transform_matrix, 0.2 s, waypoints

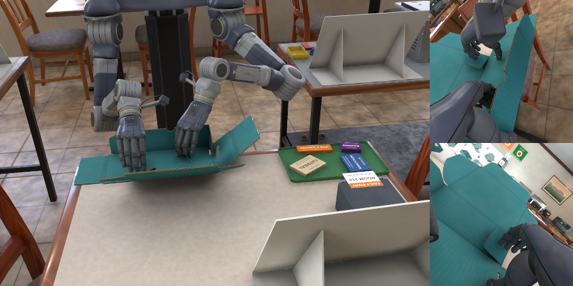R 566 -93 789, 42 3 -91, 90 9 42, 61, tips 14 9 124, 21 86 126, 4 84 125, -13 85 122, -28 87 109. L 458 49 774, -3 4 -100, -70 71 5, 64, tips 16 -13 126, 19 -95 125, 4 -88 124, -12 -89 122, -28 -90 109. Base. Camera 1588 31 1428, -86 7 -50, 10 99 -4
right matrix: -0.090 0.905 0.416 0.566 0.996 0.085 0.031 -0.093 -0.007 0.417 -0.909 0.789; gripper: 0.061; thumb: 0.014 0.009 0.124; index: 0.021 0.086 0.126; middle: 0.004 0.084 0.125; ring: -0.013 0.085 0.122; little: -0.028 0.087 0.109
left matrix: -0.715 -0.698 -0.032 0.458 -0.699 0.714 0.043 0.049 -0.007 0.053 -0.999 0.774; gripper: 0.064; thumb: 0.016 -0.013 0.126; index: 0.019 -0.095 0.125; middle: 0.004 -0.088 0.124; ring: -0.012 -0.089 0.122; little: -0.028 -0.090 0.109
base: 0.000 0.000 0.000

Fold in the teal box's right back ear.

right matrix: -0.082 0.909 0.409 0.563 0.997 0.075 0.032 -0.098 -0.002 0.410 -0.912 0.788; gripper: 0.057; thumb: 0.016 0.015 0.124; index: 0.021 0.084 0.126
left matrix: -0.721 -0.690 -0.072 0.456 -0.693 0.717 0.076 0.050 0.000 0.105 -0.995 0.763; gripper: 0.049; thumb: 0.015 -0.011 0.125; index: 0.021 -0.085 0.125; middle: 0.004 -0.084 0.124; ring: -0.012 -0.083 0.122; little: -0.028 -0.085 0.109
